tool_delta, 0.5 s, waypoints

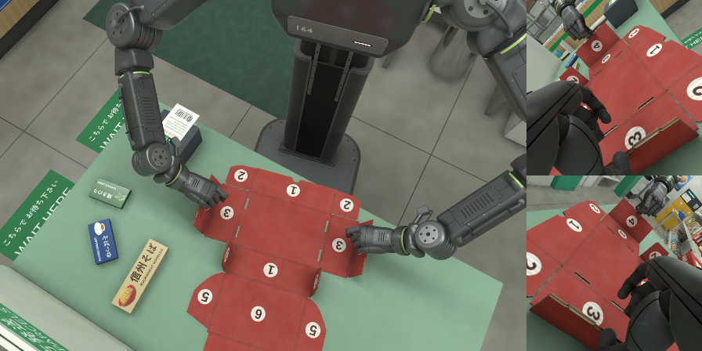R -124 1012 343, 13 99 -6, 93 -14 -34, 22, tips 13 16 89, 13 66 91, 6 37 62, -9 33 56, -18 33 50. L 253 1012 232, -14 99 3, 97 14 -21, 22, tips 14 -17 88, 13 -66 91, 5 -37 63, -9 -34 56, -18 -33 50. Base. Camera 1080, 1 93 37, 100 -1 0

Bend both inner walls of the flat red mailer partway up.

R501534515489501500502t502497501i500499500r500500500l500500500 L500465515511501500504t500504502i500500500m500500500r500500500l501500499 B501500500
